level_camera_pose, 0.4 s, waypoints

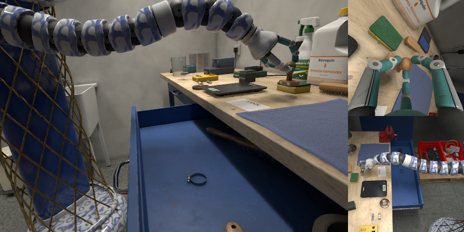R 368 63 619, 79 62 -4, 27 -40 -88, 27, tips 0 -20 147, 18 11 146, -20 11 147. Camera 319, -3 32 95, 100 8 0
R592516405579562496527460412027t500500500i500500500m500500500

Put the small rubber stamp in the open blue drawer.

R592512405579562496527460412013t500507497i495497497m509495497
